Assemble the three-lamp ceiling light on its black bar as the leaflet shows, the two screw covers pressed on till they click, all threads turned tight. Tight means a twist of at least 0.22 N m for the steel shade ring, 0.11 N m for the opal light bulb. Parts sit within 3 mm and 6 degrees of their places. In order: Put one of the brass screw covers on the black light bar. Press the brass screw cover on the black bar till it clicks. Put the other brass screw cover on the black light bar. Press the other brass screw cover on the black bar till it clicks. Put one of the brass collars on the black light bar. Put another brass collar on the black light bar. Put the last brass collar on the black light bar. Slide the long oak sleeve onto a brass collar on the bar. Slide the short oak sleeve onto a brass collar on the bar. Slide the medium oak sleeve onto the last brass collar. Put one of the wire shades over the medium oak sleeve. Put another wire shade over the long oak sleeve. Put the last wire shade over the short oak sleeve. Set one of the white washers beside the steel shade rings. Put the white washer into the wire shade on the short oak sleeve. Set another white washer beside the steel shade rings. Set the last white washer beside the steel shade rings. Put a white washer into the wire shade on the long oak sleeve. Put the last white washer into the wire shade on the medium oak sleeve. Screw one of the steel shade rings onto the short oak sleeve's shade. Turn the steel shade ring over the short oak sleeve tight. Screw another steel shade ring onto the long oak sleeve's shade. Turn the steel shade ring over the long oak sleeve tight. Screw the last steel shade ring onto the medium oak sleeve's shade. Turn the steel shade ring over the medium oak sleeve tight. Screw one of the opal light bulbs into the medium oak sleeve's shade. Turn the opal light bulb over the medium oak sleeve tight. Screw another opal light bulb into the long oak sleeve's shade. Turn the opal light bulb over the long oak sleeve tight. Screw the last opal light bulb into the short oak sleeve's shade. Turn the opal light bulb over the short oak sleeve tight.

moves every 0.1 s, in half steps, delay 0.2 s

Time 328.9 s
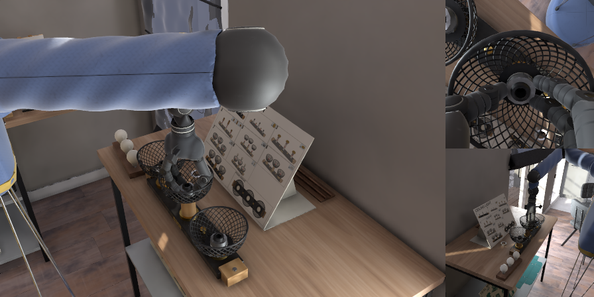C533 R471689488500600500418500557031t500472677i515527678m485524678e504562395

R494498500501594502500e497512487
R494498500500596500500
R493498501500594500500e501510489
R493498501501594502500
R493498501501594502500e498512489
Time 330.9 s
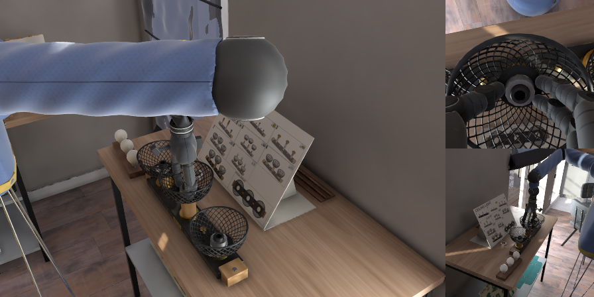C533 R471689488500600500454500589042t500467677i515531678m485531678e504563395

R498498501502408499500
R497496503502408499500
R497496503499408498500e501490502
R497498503499406498500
R498498504499406498500e500492503
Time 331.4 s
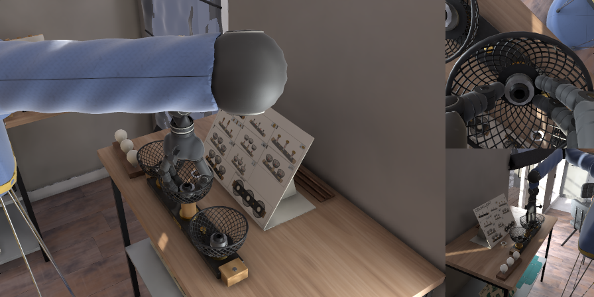C533 R471689488500600500402499520042t500467677i515531678m485531678e504561396

R497498503500406500500
R497496503500408500500e499492498
R496498501500406500500
R496498501500406500500e498492501
R496498501502406499500
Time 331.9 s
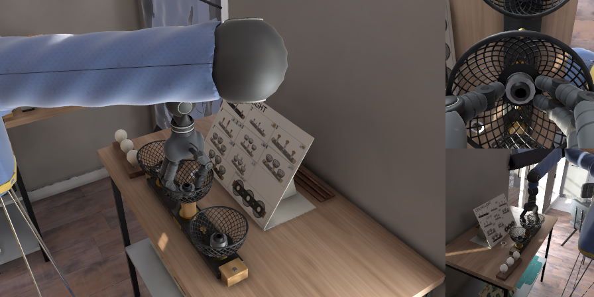C533 R471689489499600500423499436042t500467677i515531678m485531678e504558397

R497496503502408499500m500501500
R496498501499408498500e501492502
R496498501499406498500
R496498501500406500500e499490498
R496498501500408500500
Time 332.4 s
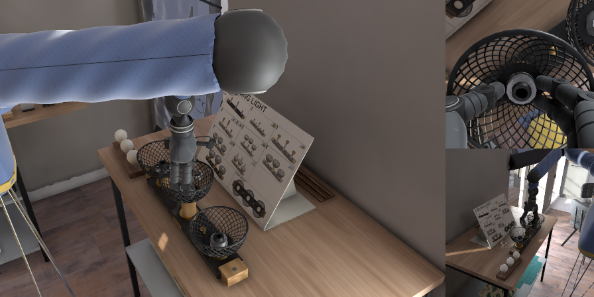C533 R471689489500600500503500400042t500467677i515531678m485532678e504555399

R496496501500408500500t500504500i500496500m500496500
R496496498499406498500t500505500i500495500m500495500e498492501
R496498498500406497500t500505500i500495500m500495500
R496498501500428500500t500505500i500500499m500495500
R496496501500466500500t500505500m500500499
